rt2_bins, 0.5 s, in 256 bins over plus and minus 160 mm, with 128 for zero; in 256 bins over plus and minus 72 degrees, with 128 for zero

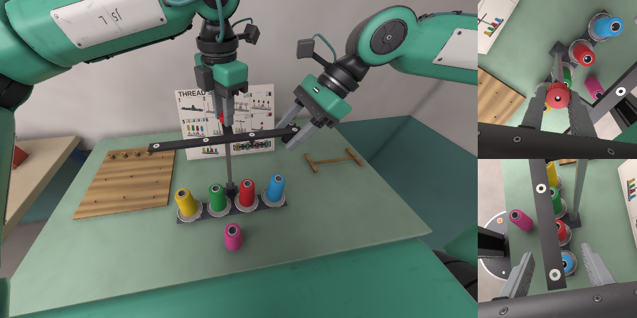R 404 -171 1080, 0 52 -85, 100 1 1, 60. L 457 -32 1109, 1 0 -100, -88 -48 -1, 28. Base. Camera 133 -14 1318, 66 -11 -74, -16 -99 0

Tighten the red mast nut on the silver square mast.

0 128 128 128 128 128 128 115 128 128 128 129 128 121 193 128 128 128
